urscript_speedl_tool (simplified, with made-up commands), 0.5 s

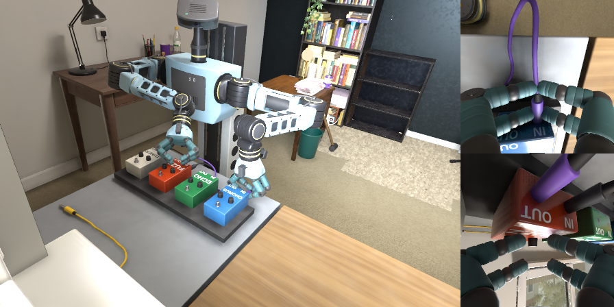R -138 502 770, -2 60 -80, 100 1 -1, 22, tips 18 -20 108, 19 19 108, -19 20 109, -19 -19 109. L 92 556 701, 8 99 -9, 80 -12 -59, 0, tips 19 7 108, 19 -8 107, -19 -11 107, -19 12 108. Base. Camera 1324, 3 50 86, 100 -6 0

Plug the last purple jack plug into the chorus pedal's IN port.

right: speedl(in_tool([0.000, 0.000, 0.001, 0.00, 0.00, 0.00]), a=5)
right: rq_move(200)
right: set_thumb([0.000, 0.000, 0.000])
right: set_index([0.000, 0.001, 0.003])
right: set_middle([0.000, 0.000, 0.000])
right: set_ring([0.000, 0.000, 0.000])
left: speedl(in_tool([0.000, 0.000, 0.000, 0.00, 0.00, 0.00]), a=5)
left: rq_move(255)
left: set_thumb([0.000, 0.000, 0.000])
left: set_index([0.000, 0.000, 0.000])
left: set_middle([0.000, 0.000, 0.000])
left: set_ring([0.000, 0.000, 0.000])
set_base([0.000, 0.000, -0.002])
